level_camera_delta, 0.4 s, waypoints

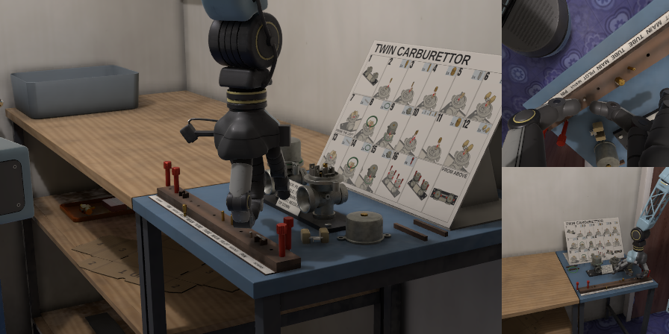R -12 390 1227, 0 100 0, 22 0 97, 13, tips 0 -20 158, 30 125 157, 0 17 160, -30 125 157. Base. Camera 1232, -1 24 97, 100 3 0

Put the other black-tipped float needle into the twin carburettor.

R501514500500500500501t500500500i500500501m500500500r500500499 B500500500
